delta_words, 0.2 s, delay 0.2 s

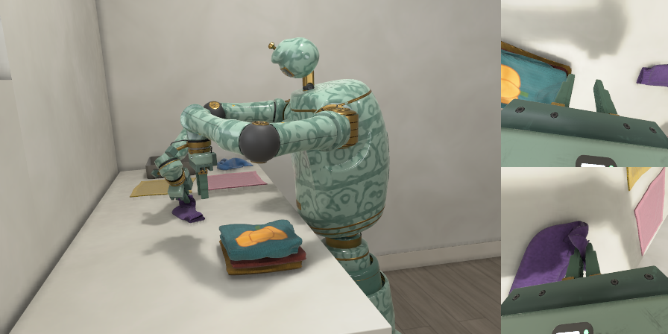R -262 439 1520, 13 77 63, 18 -64 75, 6. L -158 330 1191, -1 100 0, -31 0 95, 35. Base. Camera 1282, -1 22 98, 100 6 0

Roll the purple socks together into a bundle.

R left 1 near 12 tipaway 6 ccw 8 tipright 1 close 1 L right 14 up 11 near 47 cw 4 B500500500
